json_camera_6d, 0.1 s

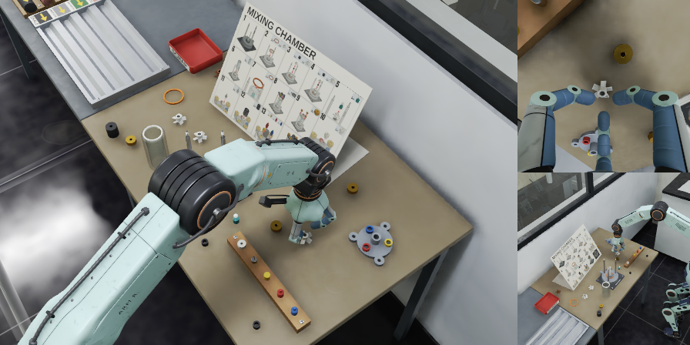R 104 127 1383, 1 59 80, 45 -72 53, 28, tips 0 -22 133, 19 11 133, -19 11 133. Base. Camera 1235, -1 -59 -81
{"arm": {"position": [0.104, 0.127, 1.383], "rotation": [-0.892, -0.360, 0.274, 0.453, -0.720, 0.526], "gripper": 0.028, "thumb": [0.000, -0.022, 0.133], "index": [0.019, 0.011, 0.133], "middle": [-0.019, 0.011, 0.133]}, "base": [0.000, 0.000, 0.000]}

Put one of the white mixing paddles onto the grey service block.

{"arm": {"position": [0.105, 0.131, 1.388], "rotation": [-0.892, -0.360, 0.276, 0.453, -0.721, 0.524], "gripper": 0.028, "thumb": [0.000, -0.022, 0.133], "index": [0.019, 0.011, 0.132], "middle": [-0.019, 0.012, 0.133]}, "base": [0.000, 0.000, 0.000]}
